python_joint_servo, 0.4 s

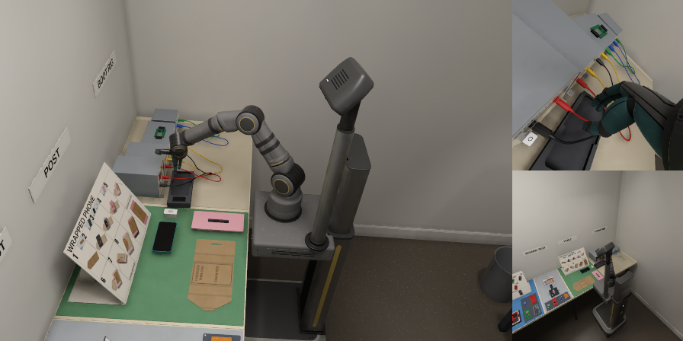R joints 31 35 18 93 -48 53 109, 510 -198 98, 10 16 -98, -6 -98 -17, 29, tips 13 19 104, 20 60 105, 6 60 105. Torso joints 589. Base. Camera 242 1213 1314, -4 -76 -65, -100 -1 8
arm.servo_j([0.533, 0.607, 0.321, 1.628, -0.830, 0.918, 1.903])
arm.gripper.move(0.029)
arm.move_thumb(0.013, 0.019, 0.104)
arm.move_index(0.020, 0.060, 0.105)
arm.move_middle(0.006, 0.060, 0.105)
torso.move(0.589)
base.move(0.000, 0.000, 0.000)

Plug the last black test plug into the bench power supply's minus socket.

arm.servo_j([0.550, 0.662, 0.310, 1.548, -0.865, 0.940, 1.861])
arm.move_middle(0.006, 0.061, 0.105)
